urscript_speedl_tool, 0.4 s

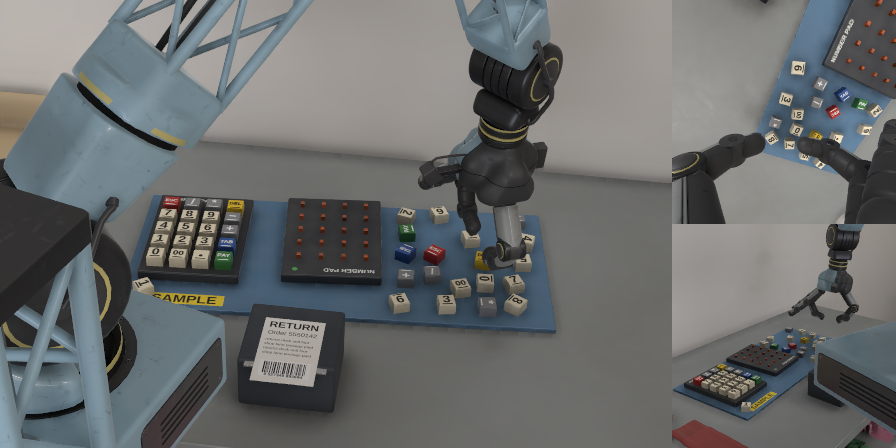R 213 874 1184, -4 100 9, -30 -10 95, 38, tips 0 -35 159, 30 125 157, 0 26 160, -30 125 157. Camera 998, 2 58 81, 100 -3 0

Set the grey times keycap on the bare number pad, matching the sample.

speedl(in_tool([-0.030, -0.012, 0.064, -0.05, -0.06, 0.43]), a=5)
rq_move(215)
set_thumb([0.000, 0.011, -0.005])
set_index([0.000, -0.008, 0.008])
set_middle([0.000, -0.028, -0.011])
set_ring([0.000, -0.008, 0.008])
